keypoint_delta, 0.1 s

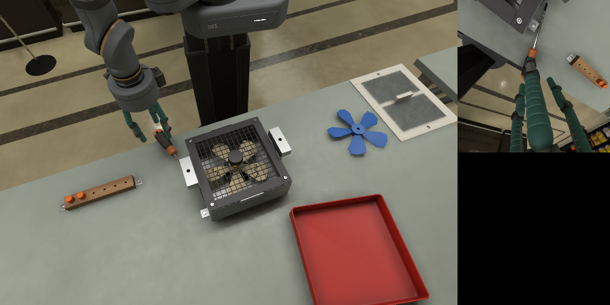R -233 597 424, 0 100 -1, 14 -1 -99, 66. Base. Camera 687, -4 86 50, 100 4 0

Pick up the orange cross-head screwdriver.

R502514507 B500500500
